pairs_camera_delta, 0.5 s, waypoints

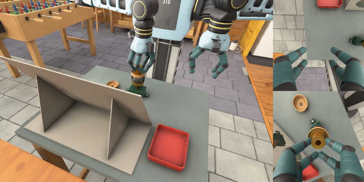R 20 -90 614, -3 77 63, 82 -34 47, 25, tips 19 -21 131, 19 20 131, -19 6 126, -19 -7 127. L 235 -74 531, -3 77 63, -93 -25 26, 57, tips 19 37 131, 19 -37 131, -19 -37 131, -19 36 131. Base. Camera 458, 3 -78 -63

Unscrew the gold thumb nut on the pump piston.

R: position x=+7 y=-14 z=+17 rotation rx=+2.7 ry=-59.1 rz=-48.2 grip=-15 thumb thumb_x=+0 thumb_y=+11 thumb_z=-4 index index_x=+0 index_y=-16 index_z=-6 middle middle_x=+0 middle_y=-2 middle_z=-1 ring ring_x=+0 ring_y=+2 ring_z=-1 | L: position x=+0 y=+0 z=+0 thumb thumb_x=+0 thumb_y=+0 thumb_z=+0 index index_x=+0 index_y=+0 index_z=+0 middle middle_x=+0 middle_y=+0 middle_z=+0 ring ring_x=+0 ring_y=+0 ring_z=+0
